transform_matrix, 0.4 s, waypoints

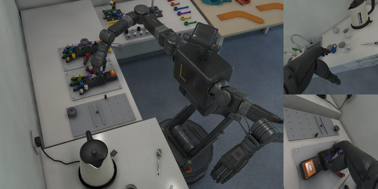R 411 -408 936, -1 0 -100, 90 44 -1, 26, tips 15 26 124, 23 67 125, 6 67 125, -10 40 66, -21 39 59. L 351 503 1199, 0 0 -100, -100 0 0, 96, tips 15 12 123, 21 -106 124, 4 -106 125, -13 -107 122, -28 -104 102. Base. Camera 914 705 2250, -37 -50 -78, -83 55 4
right matrix: -0.438 0.899 -0.008 0.411 0.899 0.438 -0.002 -0.408 0.002 -0.008 -1.000 0.936; gripper: 0.026; thumb: 0.015 0.026 0.124; index: 0.023 0.067 0.125; middle: 0.006 0.067 0.125; ring: -0.010 0.040 0.066; little: -0.021 0.039 0.059
left matrix: 0.000 -1.000 0.001 0.351 -1.000 0.000 -0.002 0.503 0.002 -0.001 -1.000 1.199; gripper: 0.096; thumb: 0.015 0.012 0.123; index: 0.021 -0.106 0.124; middle: 0.004 -0.106 0.125; ring: -0.013 -0.107 0.122; little: -0.028 -0.104 0.102
base: 0.000 0.000 0.000

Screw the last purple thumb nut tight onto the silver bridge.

right matrix: -0.572 0.820 0.004 0.412 0.820 0.572 0.004 -0.407 0.001 0.005 -1.000 0.937
left matrix: 0.000 -1.000 0.000 0.351 -1.000 0.000 -0.002 0.502 0.002 0.000 -1.000 1.200
base: 0.000 0.000 0.001
